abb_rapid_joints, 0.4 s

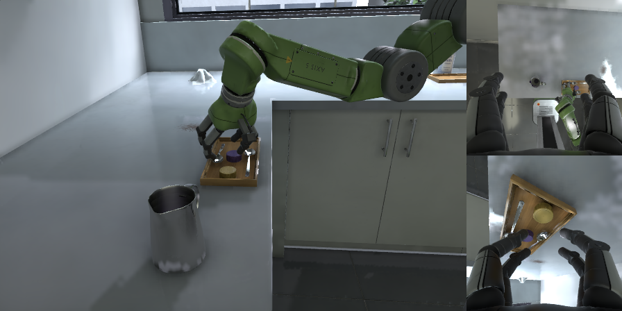R joints -25 3 40 65 102 130 119, 558 -119 928, 25 -44 -86, 86 50 0, 50, tips 18 -33 147, 18 33 147, -18 32 147, -18 -32 147. L joints -9 67 68 2 110 159 -151, 646 109 1385, 33 -5 -94, -1 -100 5, 126, tips 18 74 147, 18 -74 147, -18 -74 147, -18 74 147. Torso joints 763. Camera 457 552 1221, 11 -90 -42, -99 -10 -3
T_ROB_R: MoveAbsJ [-24.5,3.4,39.9,65.4,102.1,129.7,118.9], vmax, fine, tool0;
T_ROB_R: g_MoveTo 49.6;
T_ROB_R: Set_thumb [18.4,-32.8,146.8];
T_ROB_R: Set_index [18.4,32.8,146.6];
T_ROB_R: Set_middle [-18.4,32.3,146.5];
T_ROB_R: Set_ring [-18.4,-32.3,146.5];
T_ROB_L: MoveAbsJ [-9.0,66.8,68.3,1.6,110.4,158.9,-150.6], vmax, fine, tool0;
T_ROB_L: g_MoveTo 126.1;
T_ROB_L: Set_thumb [18.4,74.0,146.6];
T_ROB_L: Set_index [18.4,-74.1,146.5];
T_ROB_L: Set_middle [-18.4,-74.1,146.5];
T_ROB_L: Set_ring [-18.4,74.1,146.5];
Set_torso [762.6];

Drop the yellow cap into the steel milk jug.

T_ROB_R: MoveAbsJ [-24.3,4.4,34.8,65.4,106.4,124.2,124.2], vmax, fine, tool0;
T_ROB_R: Set_thumb [18.4,-32.3,146.8];
T_ROB_R: Set_index [18.4,32.1,146.6];
T_ROB_R: Set_middle [-18.4,32.6,146.6];
T_ROB_R: Set_ring [-18.4,-32.6,146.6];
